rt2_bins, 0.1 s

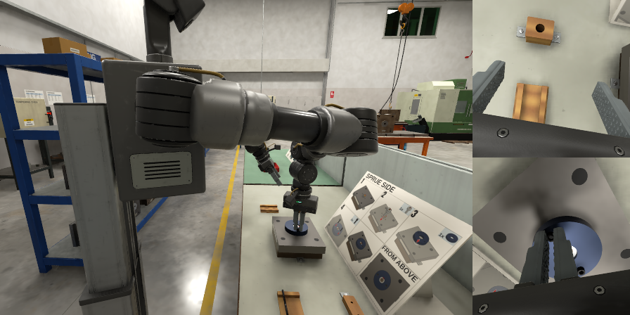R 484 -24 95, 0 1 -100, -73 69 0, 8. L 550 264 172, 53 -24 -82, -41 -91 1, 98. Base. Camera 68 -622 515, 28 93 -23, 96 -29 0

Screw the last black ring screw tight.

0 128 128 128 128 128 106 254 128 128 128 128 128 128 27 128 128 128
